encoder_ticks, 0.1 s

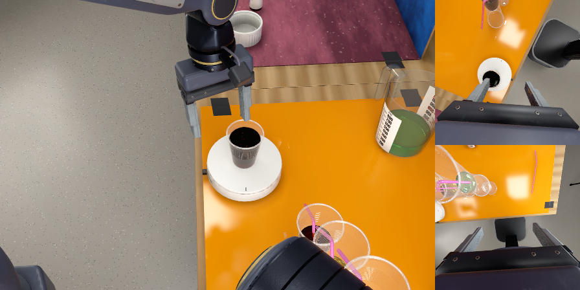R joints -32 34 6 81 -20 79 43, 445 7 1074, 0 0 -100, 0 -100 0, 110. L joints 13 20 -26 93 3 59 71, 412 441 958, 7 -16 -98, -94 -34 -1, 78. Torso joints 510. Camera 395 -80 1575, 1 61 -79, 100 -4 -2
1688,2436,2121,2965,1823,2946,2543,110,2198,2280,1757,3104,2079,2719,2858,78,510

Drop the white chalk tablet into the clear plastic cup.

1688,2436,2121,2964,1823,2946,2542,110,2171,2229,1750,3152,2053,2723,2882,80,510
